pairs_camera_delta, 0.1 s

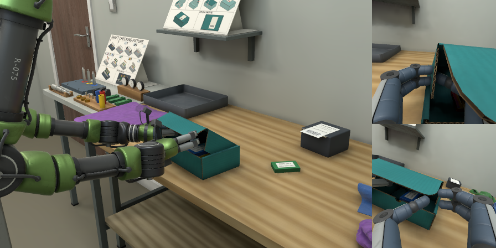R 11 41 1127, 66 -25 71, 69 -16 -70, 14, tips 0 -16 129, 12 15 131, -12 15 131. L -29 5 1345, 84 -19 51, 55 27 -79, 0, tips 0 7 127, 12 -9 130, -12 -9 130. Base. Camera 575, -4 -94 -35

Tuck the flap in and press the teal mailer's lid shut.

R: position x=-10 y=-8 z=+5 rotation rx=-10.3 ry=-3.2 rz=-3.8 grip=+2 thumb thumb_x=+0 thumb_y=+0 thumb_z=+0 index index_x=+0 index_y=+1 index_z=+0 middle middle_x=+0 middle_y=+1 middle_z=+1 | L: position x=+0 y=+1 z=+0 rotation rx=-0.1 ry=+0.0 rz=+0.1 grip=+1 thumb thumb_x=+0 thumb_y=-4 thumb_z=-3 index index_x=+0 index_y=+2 index_z=+0 middle middle_x=+0 middle_y=+5 middle_z=-4 | base forward=+0 left=+0 turn_left=+0.0
